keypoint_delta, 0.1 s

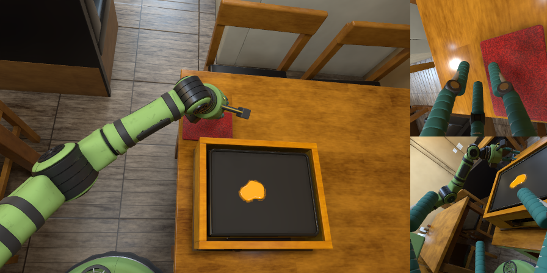R 295 516 -97, -53 7 84, 82 29 49, 102. L 149 703 369, 43 84 33, 20 27 -94, 30. Camera 773, 14 92 36, 99 -15 0

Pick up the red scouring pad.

R500500500 L500532498497502498498502499
